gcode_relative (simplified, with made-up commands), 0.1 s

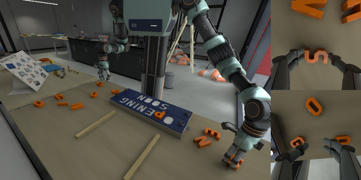R 240 -261 106, 0 0 -100, -17 -99 0, 38, tips 0 -28 145, 12 27 146, -12 27 146. L 439 574 26, 1 0 -100, -87 49 -1, 62, tips 0 41 146, 12 -38 147, -12 -38 147. Base. Camera 896 377 479, -77 -43 -46, -50 87 3

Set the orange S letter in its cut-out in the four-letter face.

T2 G91 G1 X-0.2 Y0.2 Z1.6 A0.0 B0.0 C0.0 S44.3
T2 M100 (thumb) 0.0 -5.1 -1.0
T2 M100 (index) 0.0 3.5 -1.1
T2 M100 (middle) 0.0 3.9 -1.1
